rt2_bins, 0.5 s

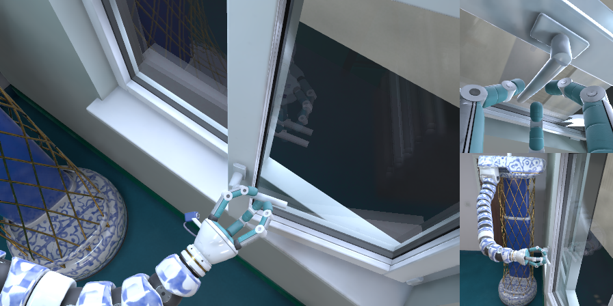R 842 392 1360, 7 99 10, 4 -10 99, 29, tips 0 -25 144, 18 11 143, -18 11 143. Camera 965 177 2102, -29 31 -91, 73 69 0

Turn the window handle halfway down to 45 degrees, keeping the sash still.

0 126 140 123 127 129 129 171 128 128 128 128 128 128 128 128 128
